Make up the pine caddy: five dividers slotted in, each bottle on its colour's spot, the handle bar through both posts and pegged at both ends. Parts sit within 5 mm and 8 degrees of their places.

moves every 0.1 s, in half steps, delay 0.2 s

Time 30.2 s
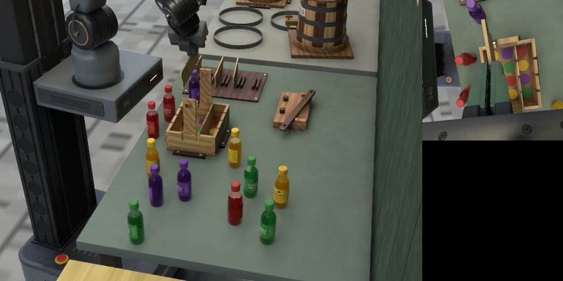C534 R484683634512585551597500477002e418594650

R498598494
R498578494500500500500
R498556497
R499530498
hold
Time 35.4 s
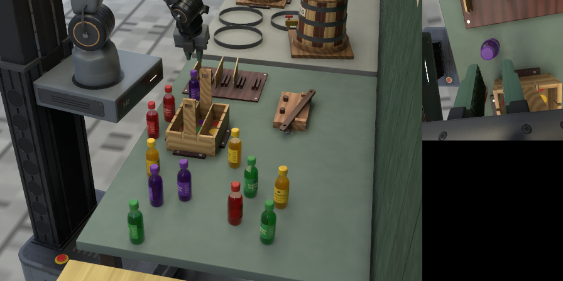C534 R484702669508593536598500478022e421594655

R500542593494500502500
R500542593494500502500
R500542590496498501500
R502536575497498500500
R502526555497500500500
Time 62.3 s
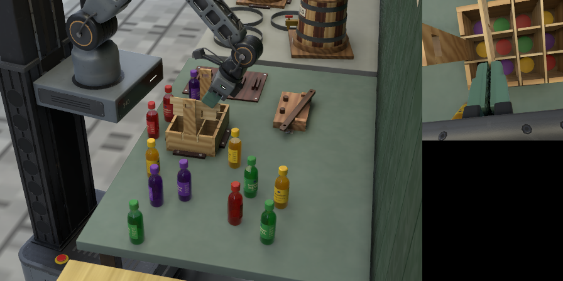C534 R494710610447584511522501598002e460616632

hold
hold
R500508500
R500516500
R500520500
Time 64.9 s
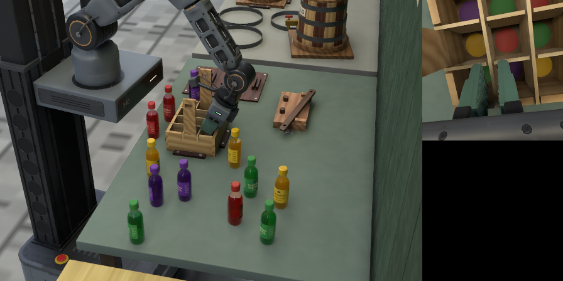C534 R493730609455589510523501597015e465623629

R499450498
R500424497498492494500
R502408496497484490522
R501402492498478487500
R497408482500474486500
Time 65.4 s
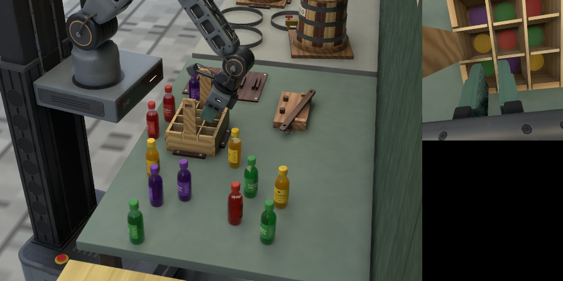C534 R493717609458590507519501598015e460616631

R491430463500474486500
R481452442500474486500
R465472427500472483500
R449486421502472482500
R435504429503472483500
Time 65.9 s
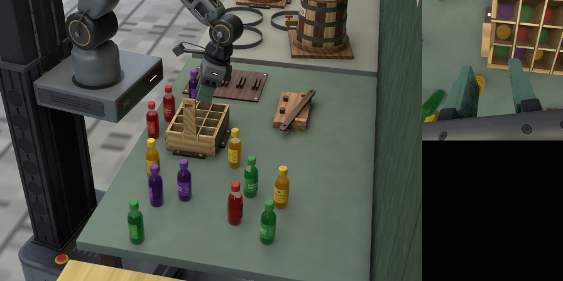C534 R491698601469595499497500600037e445604636

R426518437503472483500
R420528446504472485500
R418532453504472485500
R419534455506474484500
R422532455507474485500
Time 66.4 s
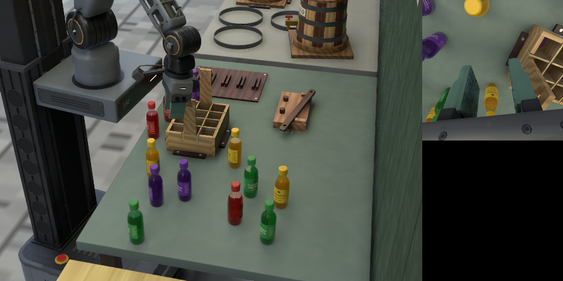C534 R470701580488599496468500595037e432600633

R438528461505478489500
R456520470504484492500
R478510483502490496500
hold
hold
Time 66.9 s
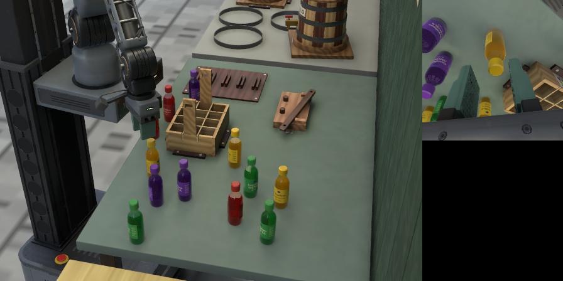C534 R453708570500600500450500586037e425601626

hold
hold
R510524507
R516546513500502500500
R513544511
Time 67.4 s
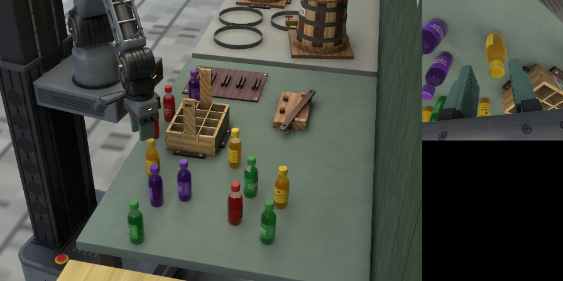C534 R453709570500600500449500586037e425601625

R503528505500500500480
R500518500
R500514500
R500510500
hold
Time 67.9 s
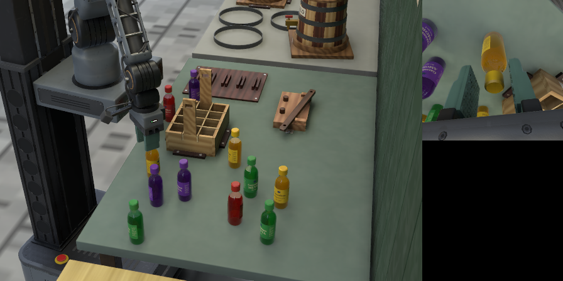C534 R456718572500600500449500586037e429604621

hold
R500498500500500500493
hold
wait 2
R500478500
R503454508500498500500
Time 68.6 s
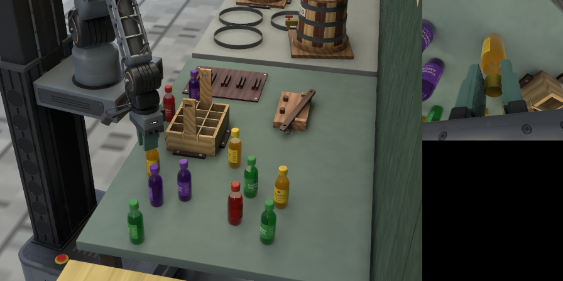C534 R456719572500600500449500586020e429605620

R512444534500488500500
R524446561500476500500
R528450578500470500500
R530454584500468500500
R532464590502468499500
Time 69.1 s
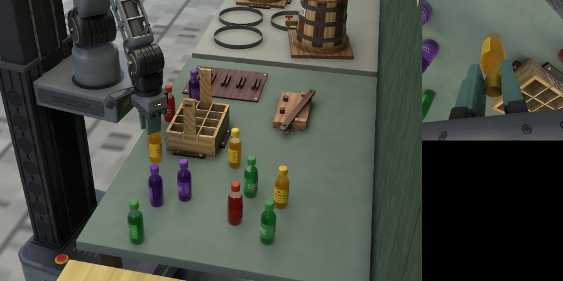C534 R458708579500600499442500581020e426599631

R534476593503468500500
R534488593501468502500
R536496595502466499500
R534498596502466499500
R534500596500468500500
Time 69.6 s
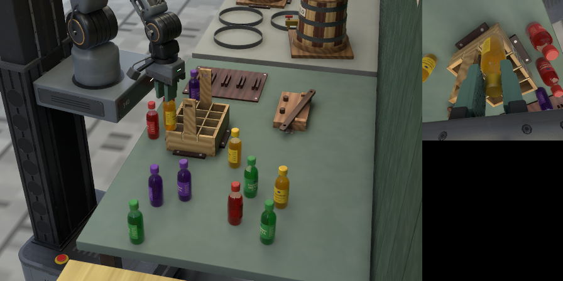C534 R468699604499600499420500560020e420594647

R536500595502468499500
R534500593502468499500
R527500576503474500500
R521500554503482500500
R514502530500490500500
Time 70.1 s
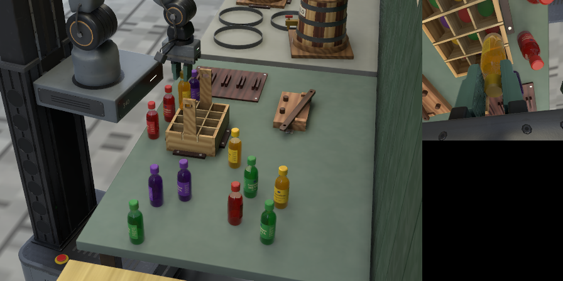C534 R477699630500600499405500532020e417594653

hold
R500500500
hold
R500500500
R500510500
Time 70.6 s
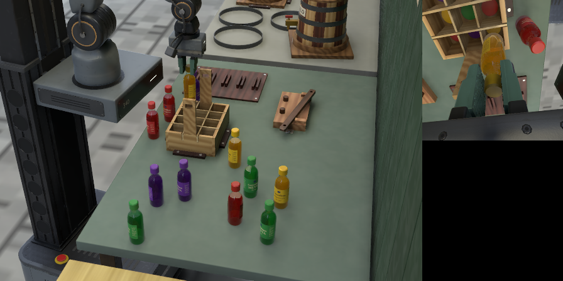C534 R480699638500600499403500524020e418594654

R500524500502500499500
R500536500
R500546500
R500556500
R500558500500500500510
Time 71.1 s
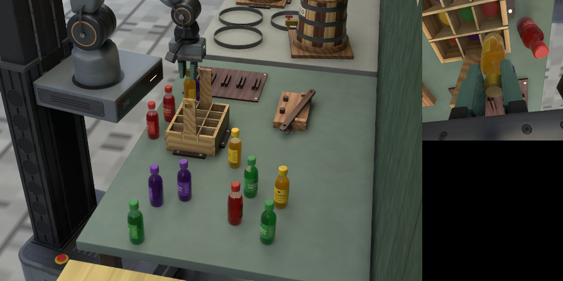C534 R480704638500600500403500524020e422594653

R500544500500500500508
R500524500
hold
hold
R500500500
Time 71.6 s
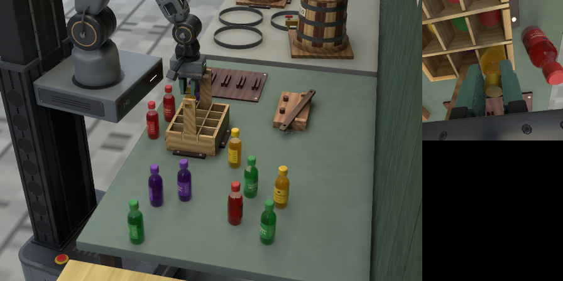C534 R480717638500600500403500524024e434597650

hold
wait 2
R500476500
R500450500
R497424502
R493412507500500500509
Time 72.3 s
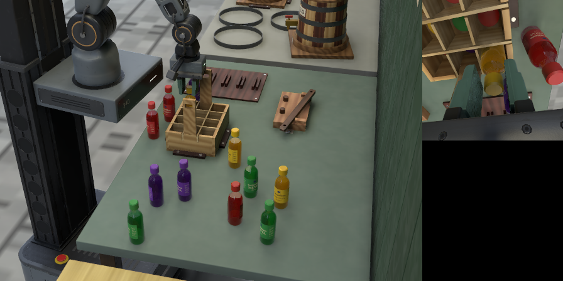C534 R480715638500600500403500524028e432596650

R485424520
R479450537
R479490557
R482522572
R503544576
